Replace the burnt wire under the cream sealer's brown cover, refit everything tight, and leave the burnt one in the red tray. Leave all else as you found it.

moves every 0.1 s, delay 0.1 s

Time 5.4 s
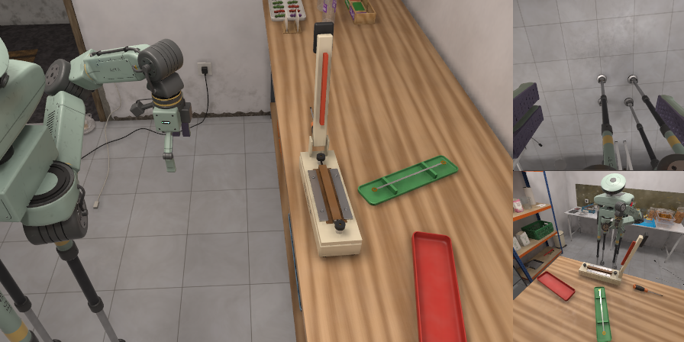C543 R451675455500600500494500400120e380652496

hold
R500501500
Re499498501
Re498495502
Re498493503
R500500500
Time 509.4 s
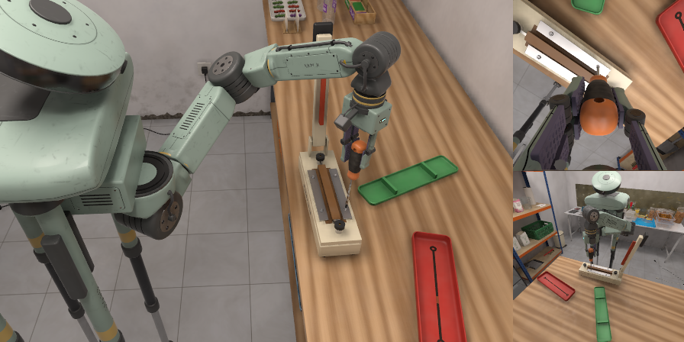C543 R554665437500600500546500411031e486641481

R501502496500558499500e502501500
R500502496500557499500e501502500
R499502496500557499500e501502500
R499502497499556500500e499502501
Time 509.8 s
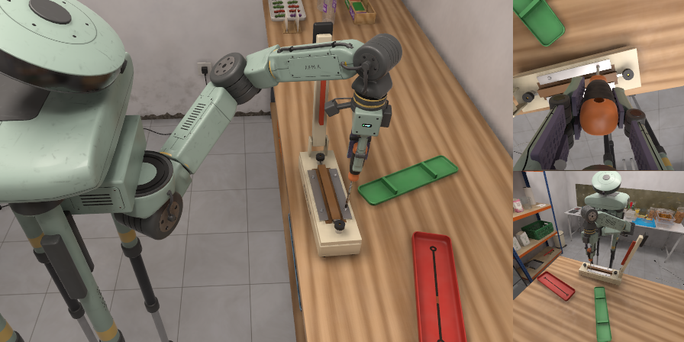C543 R554665435500600501473501404031e487642481

R498502498499557500500e496498502
R498502498499557500500e498502503
R497502498499557500500e497502503
R497502499499558500500e498504503
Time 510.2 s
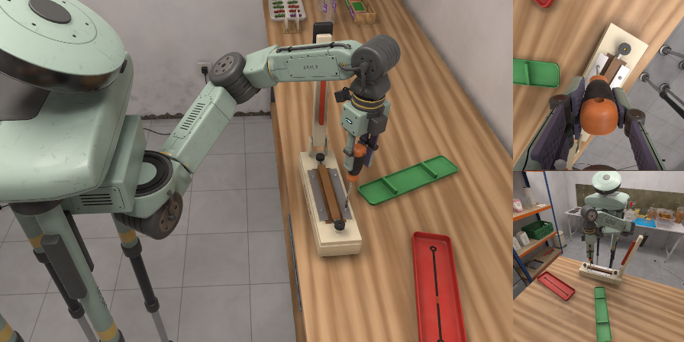C543 R553665434500600501406500467031e486641481

R497502500499558500500e496501503
R497502500499557500500e496501503
R497502501499556500500e496501503
R498502502499556500500e495500503
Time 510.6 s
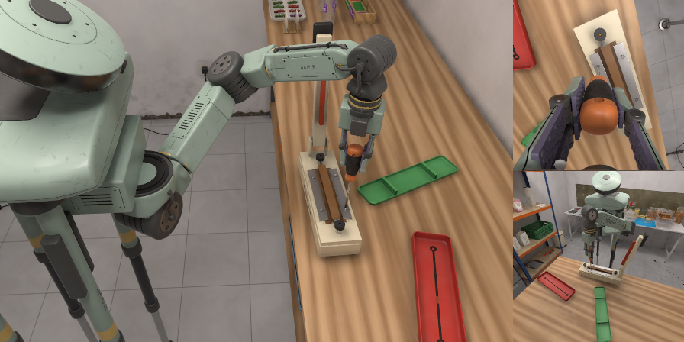C543 R552665435500600501413500549031e485641482

R498502502499558500500e498503503
R498502502500554500500e496500502
R499502501500533501500e495496501
R500502501499511501500
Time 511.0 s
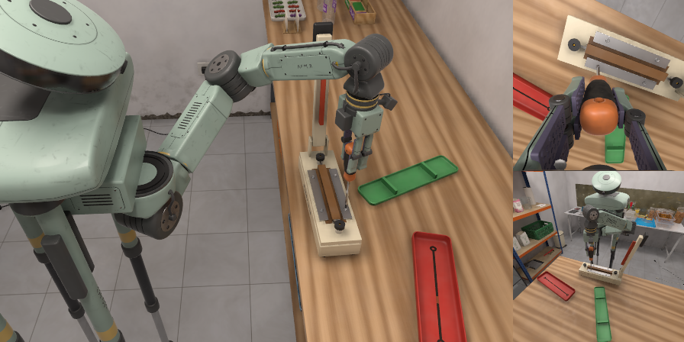C543 R551665435501600501464500593031e484641483

hold
hold
R500498499
R500494499500496500500
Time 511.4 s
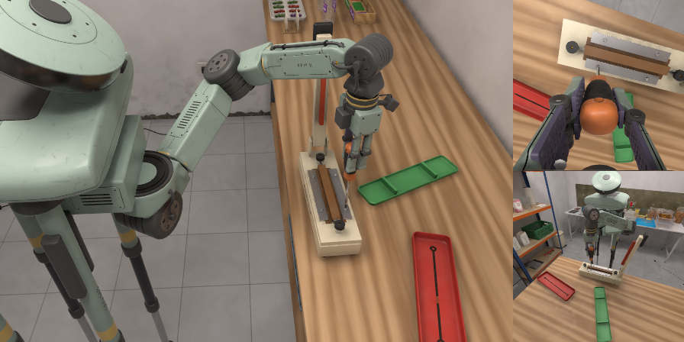C543 R551665436500600500468500595031e483640483

R500494498500477500500e495487495
R501497497500455500500e490480493
R502498497500444500500
R503499498499444500500e496489496
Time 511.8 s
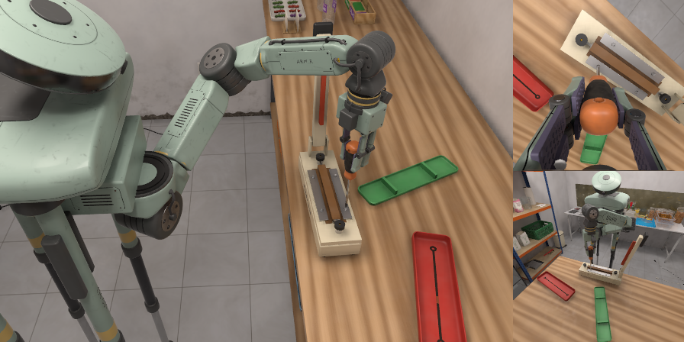C543 R552663435500600500423500563031e480634480

R503500498499444500500e500497498
R503500499500444500500e502499498
R503500499501443500500e503500498
R503500500500444500500e503500499
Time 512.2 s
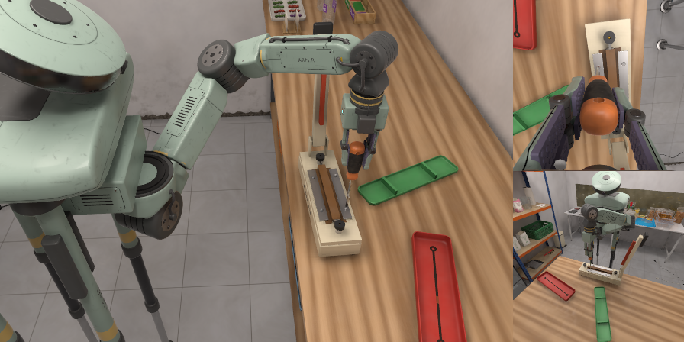C543 R553663434500600500400500493031e480633479

R504500501500444500500e503501499
R504500502500443500500e503502499
R503500502500444500500e500499499
R502499503500443500500e500500500
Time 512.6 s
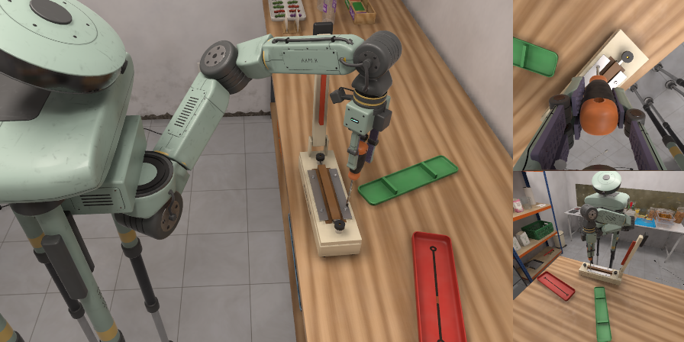C543 R554663434500600500439500421031e482633479

R501499504500443500500e498498500
R501500504500444500500e499500501
R500500503500443500500e499501501
R499500503500443500500e497500501
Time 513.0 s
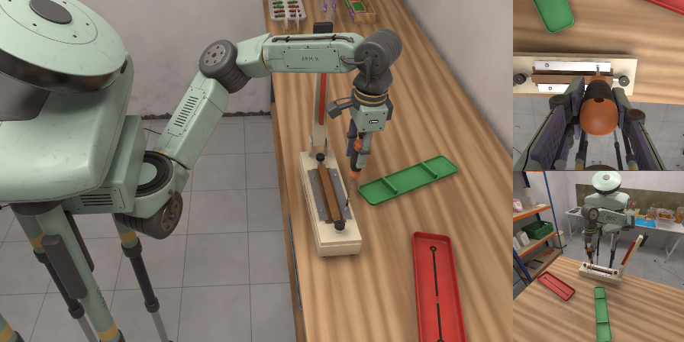C543 R555663436500600500520500402031e481632479

R498500504500443500500e498501502
R498499503500443500500e496498501
R497500502500444500500e497500502
R497500502500444500500e499503503
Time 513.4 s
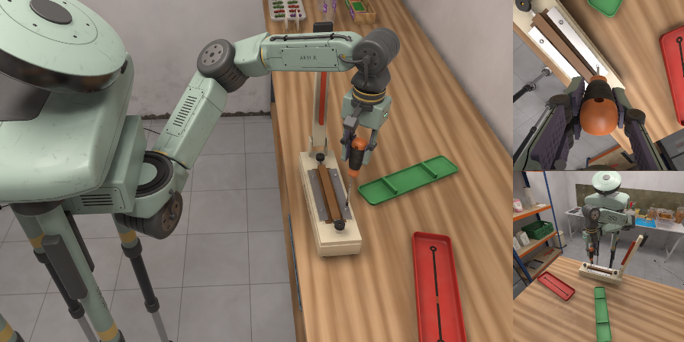C543 R554663437500600500587500451031e480632479

R497500501500443500500e497499501
R496500500500448500500
R497500500500466500500
R499501500
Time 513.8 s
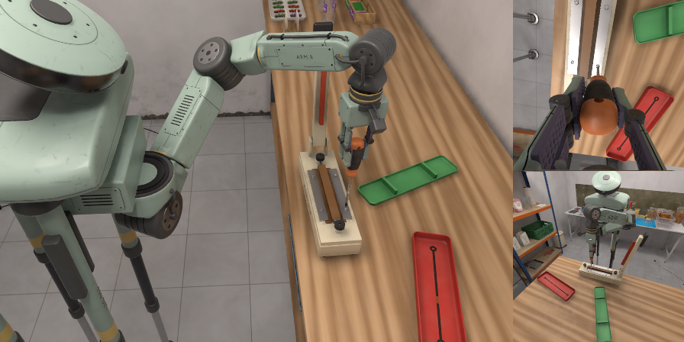C543 R553663438500600500596500527031e478631480

R501505500500498500500
R501507500500504500500
R501505500500524500500
R503502500500545500500e512517505
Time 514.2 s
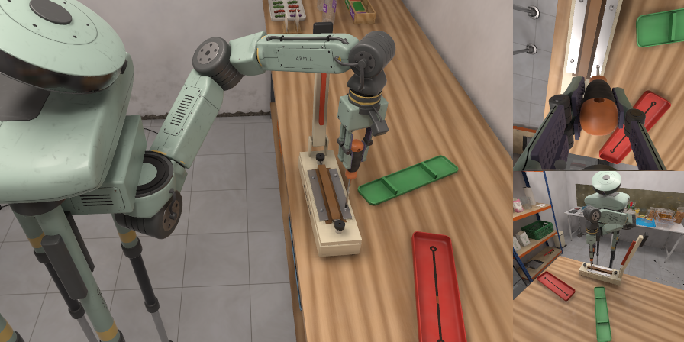C543 R553665438500600500597500525031e478631480

R504502499500555500500e513517504
R504502499500557500500e511514502
R503502498500558500500e511515502
R503502498500558500500
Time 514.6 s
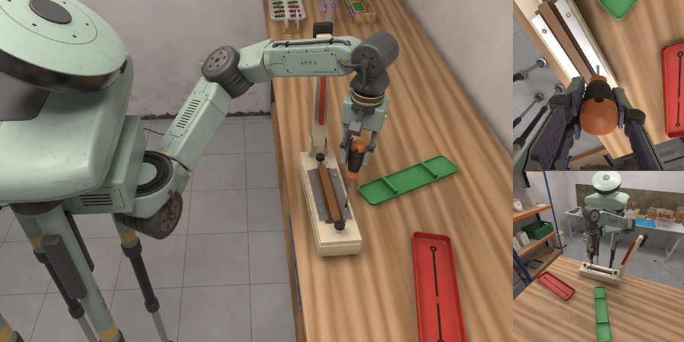C543 R554665437500600500585500447031e483637481

R502502497500557500500e507509500
R502502497499557500500e503504500
R500502496500557499500e500500500
R500502496500559500500e501502500
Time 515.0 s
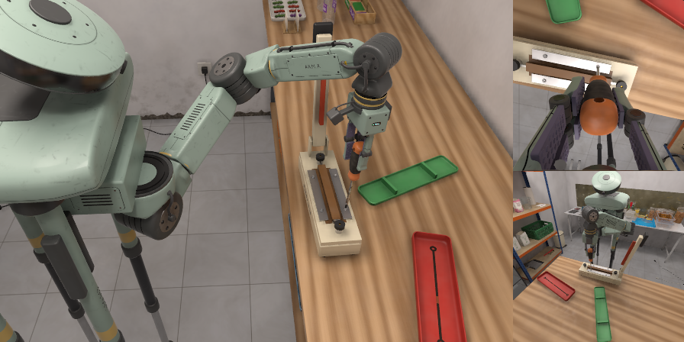C543 R555665436500600500517500401031e486642481

R499502497499558500500e499501501
R499502497499557500500e499502502
R498502497499558500500e497499502
R497502498499558500500e500504502
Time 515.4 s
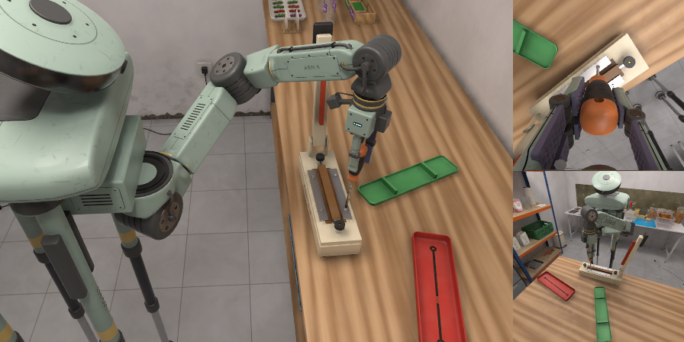C543 R554665434500600501428500431031e487641481

R497502499499558500500e497502503
R497502499499557500500e497501502
R497502500499557500500e496501503
R497502500499557500500e496500503
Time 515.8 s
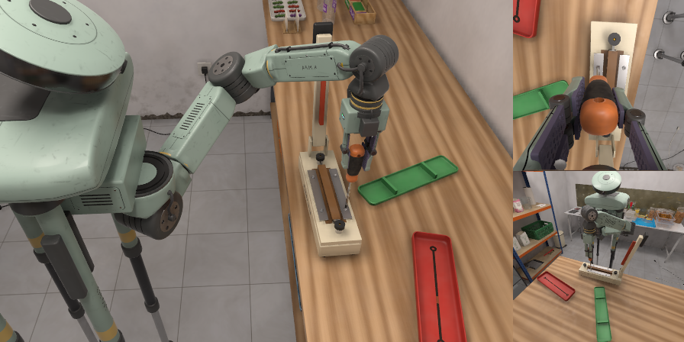C543 R553665434500600501400500499031e486641481

R497502501499556500500e498503503
R497502502499556500500e496501503
R498502503499559500500e497503503
R499502503499553500500e496500502
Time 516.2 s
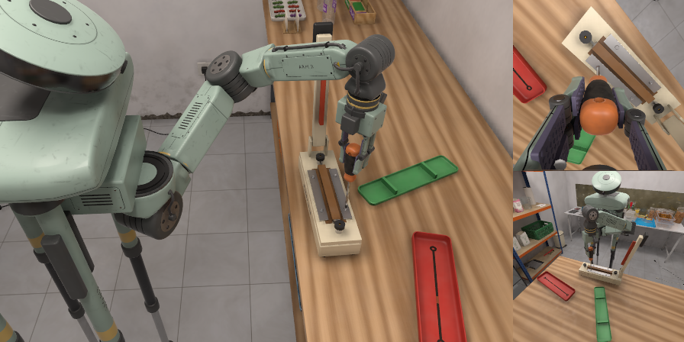C543 R551665435500600500441500581031e484641483

R500502501500534500500
R500502500500512500500
hold
hold
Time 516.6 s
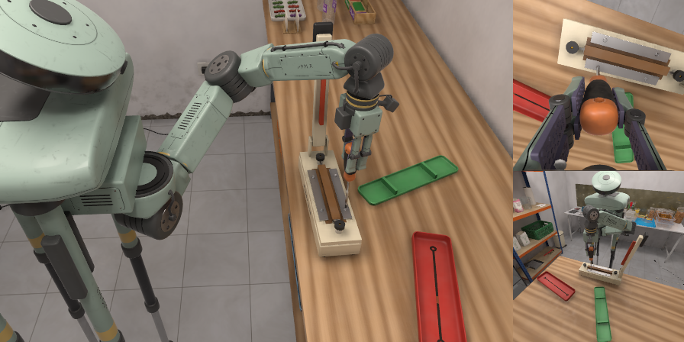C543 R551665436500600500468500595031e484641483

R500498500
R500494499500496500500e498493498
R501494498500477500500e494485495
R501496497500455500500e491480494
R502499497500445500500e489479493
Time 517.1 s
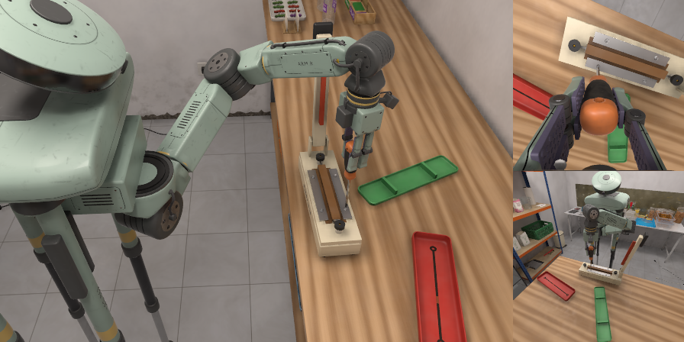C543 R551663435500600500455500589031e483638482

R503499498500443500500e494486495
R503499498500444500500e499495497
R503500499500443500500e502500499
R503500499500444500500e502501499
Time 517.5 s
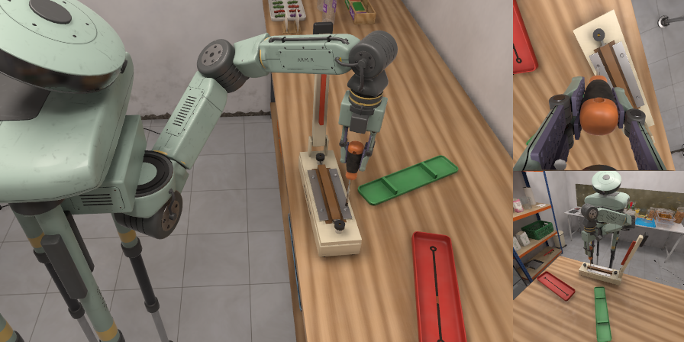C543 R552663434500600500403500525031e480632479

R503500500500443500500e501500499
R504500501500443500500e503503500
R504500502500444500500e502501499
R503500502500445500500e500499499
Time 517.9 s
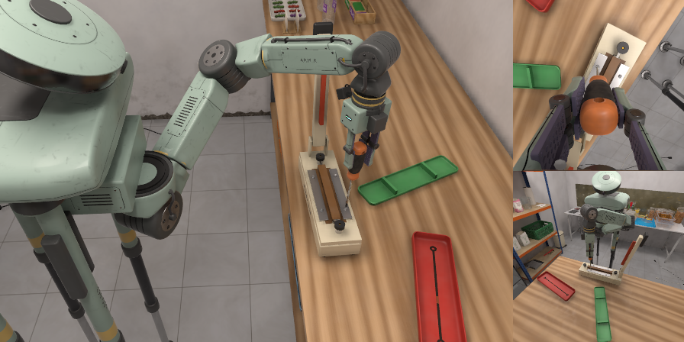C543 R554663434500600500418500443031e482633479

R502499503500444500500e500501500
R501499503500443500500e498499500
R501500503500444500500e499501501
R500500504500444500500e498499501
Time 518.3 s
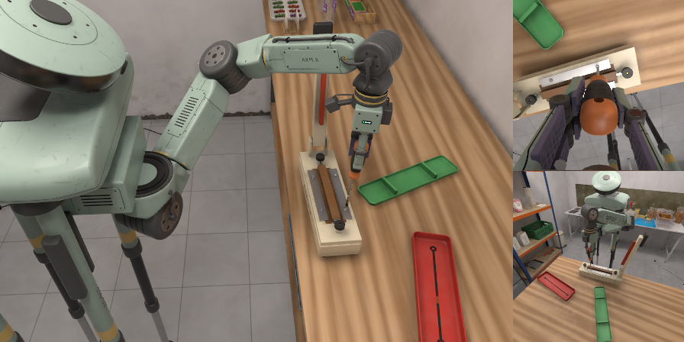C543 R555663435500600500489500401031e481632478

R499500504500443500500e498500502
R498500503500443500500e498500502
R498500503500444500500e497499501
R497500503500443500500e497500501
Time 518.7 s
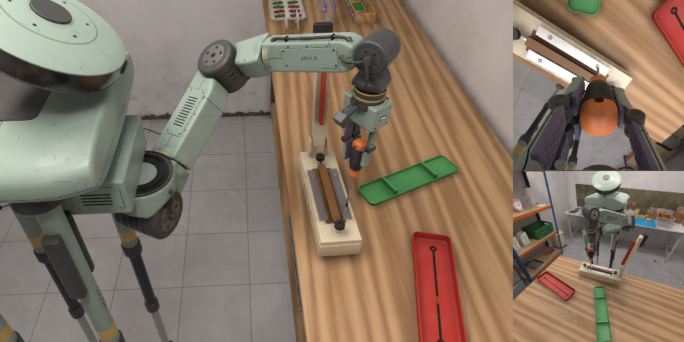C543 R554663437500600500567500426031e481633479

R497500502500445500500e498501502
R497500501500443500500e498501502
R497499500500447500500
R497500500500467500500
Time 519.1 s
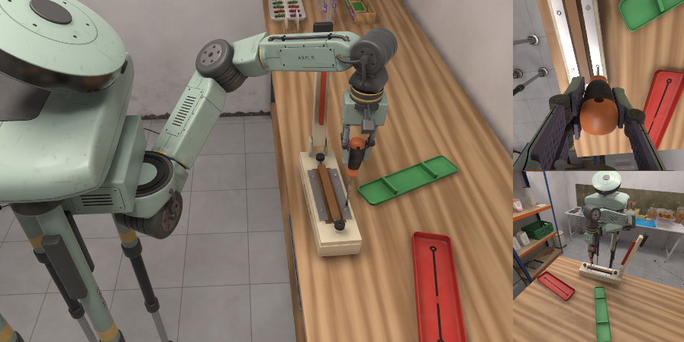C543 R553663438500600500600500503031e479633480

R499502500
R500505500
R500507500500504500500
R501505500500523500500
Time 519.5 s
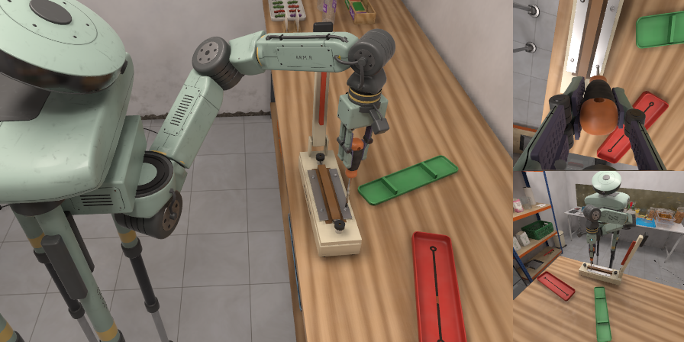C543 R553664438500600500595500531031e478631480

R503502500500545500500e513517504
R504502499500555501500e513516503
R504502499500556500500e511513502
R503502498500558500500e512516502
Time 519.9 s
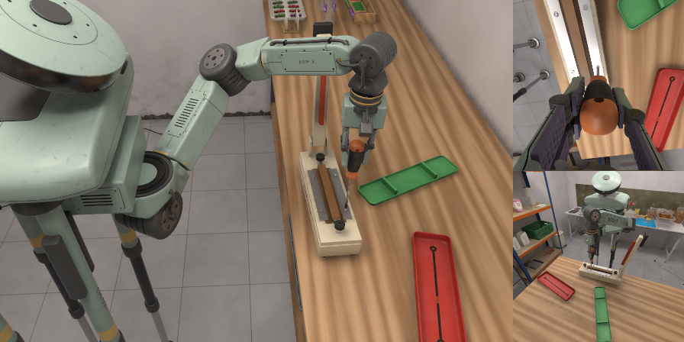C543 R554665438500600500597500477031e482637481

R503502497500557500500e512518502
R502502497500558500500e506507500
R502502497500557500500e504504500
R501502497500557500500e500500500
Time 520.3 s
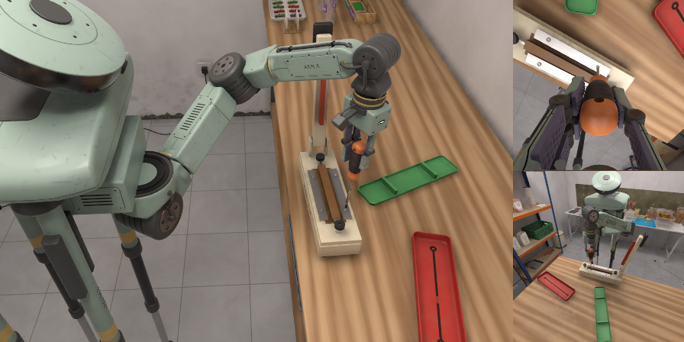C543 R555665436500600500546500411031e486641481

R500502496500558500500e502503500
R499502497500558500500e499501501
R499502497499557500500e498500501
R498502498499557500500e497499501
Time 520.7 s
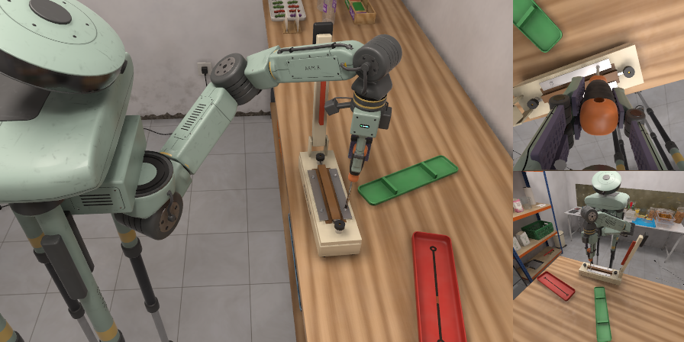C543 R554665435500600500454500411031e487641481

R497502498500558500500e499502502
R497502498500557500500e497502503
R497502499499558500500e496500502
R497502500499558500500e497503503
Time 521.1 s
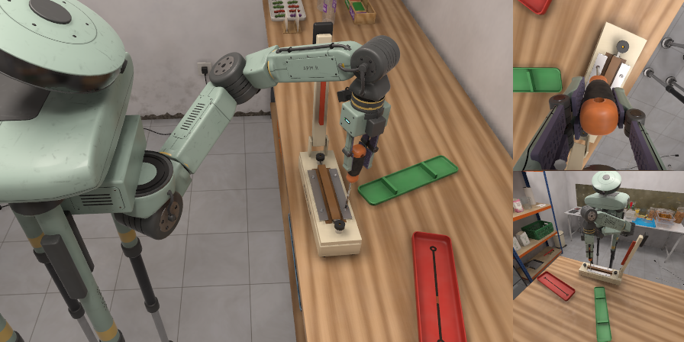C543 R553665434500600501402500478031e486641481

R497502501499556500500e496500503
R497502501499557500500e497502503
R497502502499557500500e496501503
R498502503500557500500e497500502
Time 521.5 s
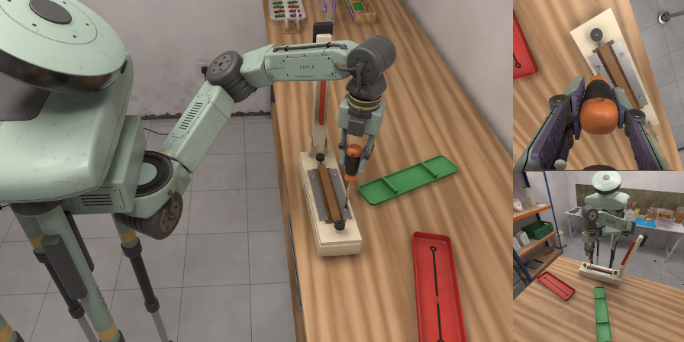C543 R552665435500600500413500550031e485641482

R499502503500553500500e498501502
R500502502500533500500
R500502500500512501500
hold
